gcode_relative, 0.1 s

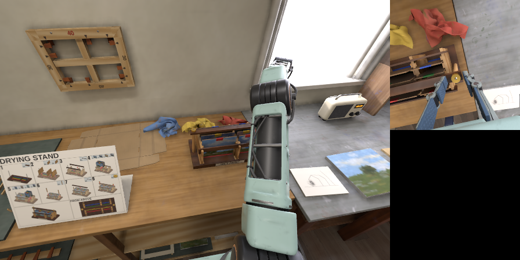R 624 -325 205, 0 0 -100, 3 -100 0, 46. Base. Camera 3 122 747, 74 -11 -67, -15 -99 0

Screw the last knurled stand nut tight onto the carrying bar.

G91 G1 X0.0 Y0.1 Z8.2
